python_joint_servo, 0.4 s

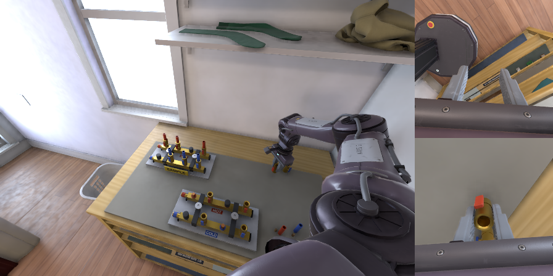R joints 66 74 -103 53 -56 15 2, 372 -652 71, 0 0 -100, 95 -30 0, 24. L joints 100 55 -121 135 -69 -12 74, 308 195 184, 0 0 -100, 100 -4 0, 46. Torso joints 856. Base. Camera 124 -52 764, 61 -42 -67, -57 -82 0
right.servo_j([1.150, 1.294, -1.791, 0.931, -0.980, 0.258, 0.040])
right.gripper.move(0.024)
left.servo_j([1.742, 0.965, -2.110, 2.354, -1.209, -0.206, 1.286])
left.gripper.move(0.046)
torso.move(0.856)
base.move(0.000, 0.000, 0.000)

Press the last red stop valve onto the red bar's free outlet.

right.servo_j([1.327, 1.428, -1.667, 1.428, -1.233, 0.010, 0.107])
right.gripper.move(0.000)
left.servo_j([1.742, 0.962, -2.110, 2.351, -1.209, -0.205, 1.286])
